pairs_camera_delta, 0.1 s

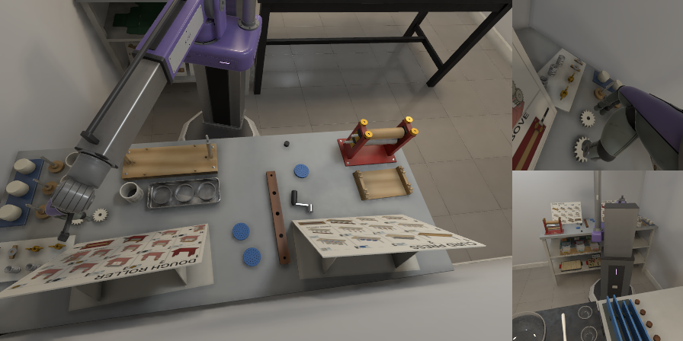R -548 141 732, -7 43 90, -98 -17 1, 57, tips 15 12 122, 23 84 123, 6 84 123, -8 32 78, -18 32 70. Base. Camera 1705, 7 -43 -90

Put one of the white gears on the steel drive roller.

position x=-35 y=-3 z=+15 rotation rx=-0.1 ry=+1.1 rz=+2.2 thumb thumb_x=+0 thumb_y=+0 thumb_z=+0 index index_x=+0 index_y=+0 index_z=+0 middle middle_x=+0 middle_y=+0 middle_z=+0 ring ring_x=+0 ring_y=+0 ring_z=-1 little little_x=+0 little_y=+0 little_z=+0 | base forward=+0 left=+0 turn_left=+0.0
